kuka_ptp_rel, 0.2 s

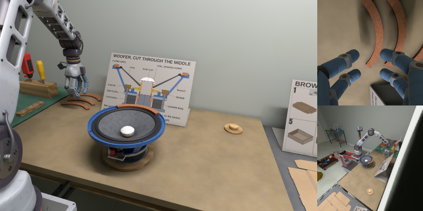R joints -18 37 89 0 54 20, 889 192 85, -1 -1 -100, 100 -2 -1, 32, tips 18 -24 147, 18 24 147, -18 24 147, -18 -24 147. Torso joints 330. Base. Camera 108 -412 488, 87 22 -45, 26 -96 5

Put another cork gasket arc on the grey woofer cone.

PTP_REL {A1 -2.82, A2 4.43, A3 -5.33, A4 0.00, A5 0.90, A6 2.83}
GRIP(31.7)
